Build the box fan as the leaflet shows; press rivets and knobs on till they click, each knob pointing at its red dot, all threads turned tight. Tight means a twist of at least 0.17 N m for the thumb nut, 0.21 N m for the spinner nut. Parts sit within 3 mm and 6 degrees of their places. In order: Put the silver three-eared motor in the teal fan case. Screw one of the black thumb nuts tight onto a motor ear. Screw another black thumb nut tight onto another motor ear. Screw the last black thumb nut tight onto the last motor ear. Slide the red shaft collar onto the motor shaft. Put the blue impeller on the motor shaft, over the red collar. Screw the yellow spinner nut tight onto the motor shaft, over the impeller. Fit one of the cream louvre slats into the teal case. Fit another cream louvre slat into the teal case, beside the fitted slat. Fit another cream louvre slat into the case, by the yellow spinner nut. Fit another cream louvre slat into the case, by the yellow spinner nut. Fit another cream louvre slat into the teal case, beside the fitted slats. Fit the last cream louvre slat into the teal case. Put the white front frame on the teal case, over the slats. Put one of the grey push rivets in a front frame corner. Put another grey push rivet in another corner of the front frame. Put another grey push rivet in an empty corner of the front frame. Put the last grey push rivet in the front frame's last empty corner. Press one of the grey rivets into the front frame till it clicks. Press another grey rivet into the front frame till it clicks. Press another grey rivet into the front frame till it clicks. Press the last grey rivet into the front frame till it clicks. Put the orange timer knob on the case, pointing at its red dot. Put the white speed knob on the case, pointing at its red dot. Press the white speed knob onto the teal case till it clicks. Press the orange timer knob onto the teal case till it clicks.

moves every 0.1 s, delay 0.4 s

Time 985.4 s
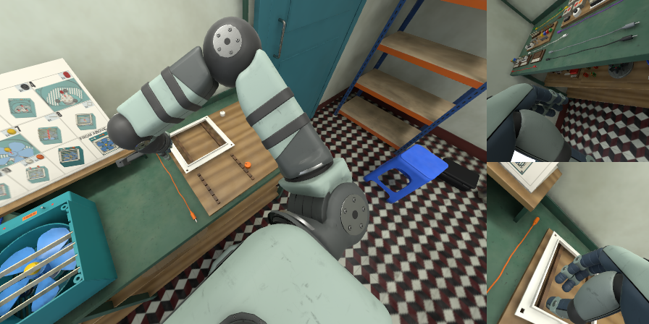C557 R436617334504600499462502592016t513525604i520554605m505554606r492534555e497532321 L378617150500600500600500507080t513510603i518411604m503411605r489410602e408519187 E457557

hold
E507500
E529500
E561500
E595500
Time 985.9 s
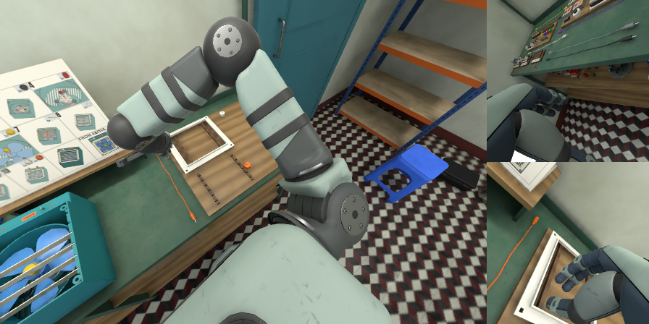C557 R436617333504600499462502592016t513525604i520554605m505554606r492534555e497532321 L377617149500600500600500507080t513510603i518411604m503411605r489410602e408519187 E457557

E621500
E634500
E633500
E618500
E591500
